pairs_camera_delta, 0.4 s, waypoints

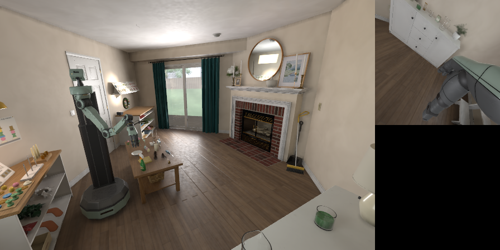R -505 173 1527, 4 96 28, 46 23 -86, 115, tips 19 -13 148, 27 125 149, 5 126 150, -16 126 145. Base. Camera 853, -4 -96 -29

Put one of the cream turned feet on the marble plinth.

position x=+0 y=+0 z=+0 rotation rx=+0.1 ry=+0.0 rz=+0.0 thumb thumb_x=+0 thumb_y=+0 thumb_z=+0 | base forward=+99 left=-1 turn_left=-0.7
